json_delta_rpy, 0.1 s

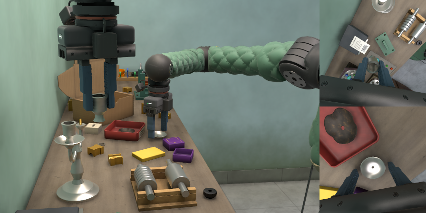R 459 -493 21, 0 0 -100, -86 -50 0, 73. L 838 -44 274, 0 0 -100, -100 4 0, 26. Base. Camera 1060 518 436, -50 -82 -27, -86 51 2

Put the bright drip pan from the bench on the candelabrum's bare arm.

{"right": {"position": {"x": 0.1, "y": 0.1, "z": -2.6}}, "left": {"grip": 0.20}}
